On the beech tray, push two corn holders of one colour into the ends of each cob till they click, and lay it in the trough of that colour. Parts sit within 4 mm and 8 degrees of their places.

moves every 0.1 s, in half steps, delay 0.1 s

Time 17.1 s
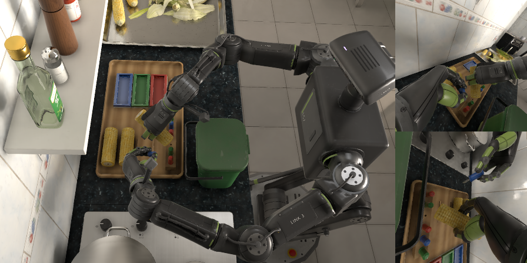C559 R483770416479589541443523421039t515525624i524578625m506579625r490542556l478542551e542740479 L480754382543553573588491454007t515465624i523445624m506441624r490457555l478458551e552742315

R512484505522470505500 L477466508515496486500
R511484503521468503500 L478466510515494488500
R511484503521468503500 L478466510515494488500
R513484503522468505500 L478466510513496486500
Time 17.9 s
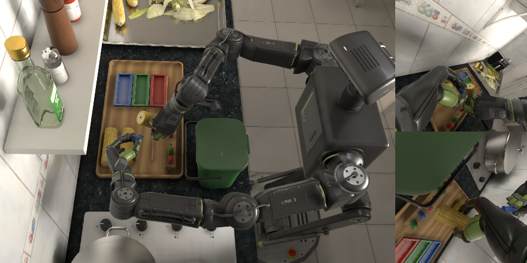C559 R486764418452571551480548415039t515525624i524578625m506579625r490542556l478542551e542734479 L469740386546526585589483457007t515465624i523445624m506441624r490457555l478458551e544735334

R510488506521470503500 L500490523512496489500
R510486506521470503500 L507498527510498491500
R510486506522468505500 L513502526507498494500
R509488504522468505500 L516504521505498495500
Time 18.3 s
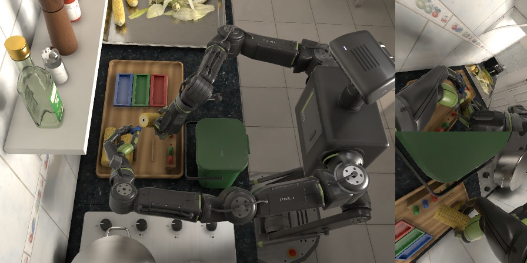C559 R487761419438561549498561421039t515525624i524578625m506579625r490542556l478542551e542731480 L468739391546516587588480457008t515465623i523444625m506440624r490457555l478458551e543736338

R511488503522470505500 L517508516
R510488506519472503500 L514508515
R505490505513482503500 L511504510
R503494503504494501500
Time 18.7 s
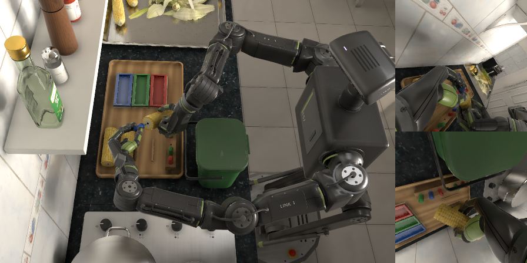C559 R488759419426552542512573432039t515525624i524578625m506579625r490542556l478542551e542729481 L470740394546514588588479457008t515465623i523444625m506440624r490457555l478458551e544741333

Re499496498
hold
hold
hold
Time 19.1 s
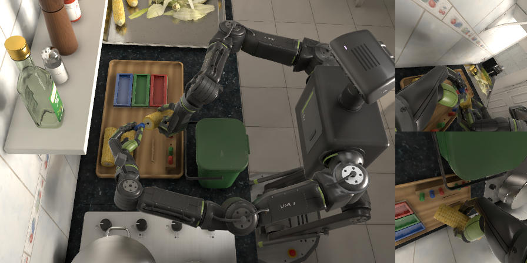C559 R488759419425552542513573433039t515525624i524578625m506579625r490542556l478542551e542728481 L470740394546514588588479458008t515465623i523444625m506440624r490457555l478458551e544741333

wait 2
L507496502
hold
L506498500
hold
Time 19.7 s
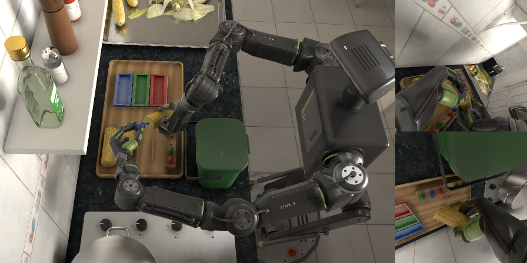C559 R488759419426552542513573433039t515525624i524578625m506579625r490542556l478542551e542728482 L470740395546514588588479457008t515465623i523444625m506440624r490457555l478458551e544741332

hold
R502492501501498502500t502529490i498484497m500486496r500501500
R502488501t503530490i498483497m500485496
Lt500487495i499505498m500510495
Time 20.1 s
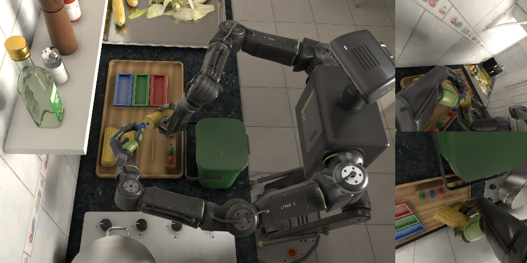C559 R488759419425551542513573433039t515525624i524578625m506579625r490542556l478542551e542728482 L470740394546514588588479458008t515465623i523444625m506440624r490457555l478458551e545742332

hold
Rt503530489
hold
hold
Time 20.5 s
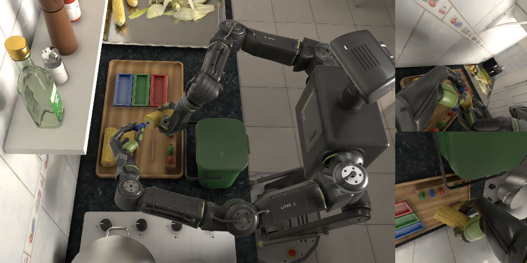C559 R488758419425551542513573433038t515525624i524578625m507579625r490543556l478542551e542728482 L470740394546514588588479457008t515465623i523445625m506441624r490457555l478458551e545742332

L505500505
L506504507502500499500
L506506507
L508502508
L511502510
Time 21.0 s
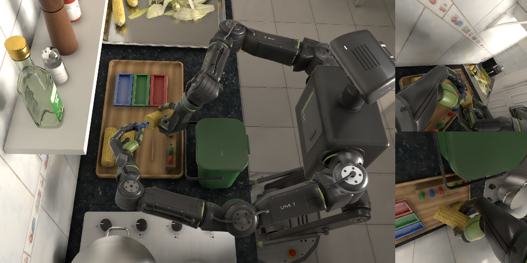C559 R488758419425551542513573433038t515525624i524579625m507579625r490543556l478542551e542728482 L470742395546513588588479457008t515465623i523445625m506441624r490457555l478458551e545743332

L510504508
L510504508
L508502508
hold
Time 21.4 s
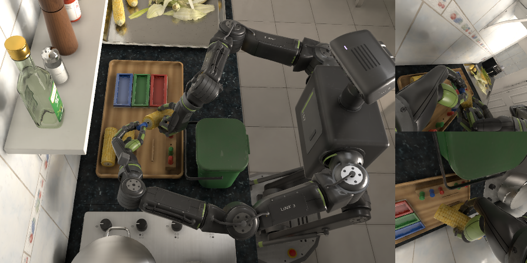C559 R488758419425551542513573433038t515525624i524579625m507579625r490543556l478542551e542728482 L472743397546513588588479457007t515465623i523445625m506441624r490457555l478458551e545744331

L505498505
hold
Lt501485495
L505498503500502500500t502481493i499506498m499512494
L505498505498504499500t502479492i499507497m499513494
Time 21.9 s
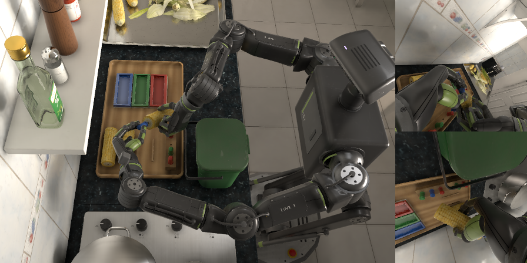C559 R488758419425551542513574433038t516525624i524579625m507579625r490543556l478542551e542728482 L472743397546513588588479457007t515465623i523445624m506441624r490457555l478458551e545745330

L504498507498504499500
L507502511498504499500t501479492i498508497
Rt501529490 L509504512
L511504510
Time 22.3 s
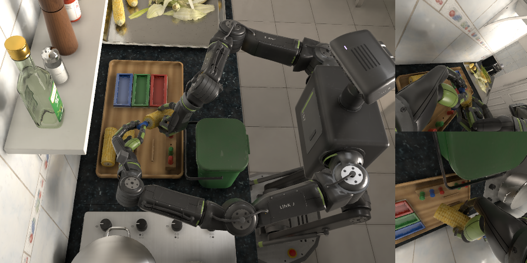C559 R488758419425551542513574433038t517525624i524579625m507579625r490543556l478542551e542728482 L472743398548513587587478455006t516464623i524446624m506441624r490457555l478458551e544743333

hold
hold
hold
Lt500485494i499506498m499510495
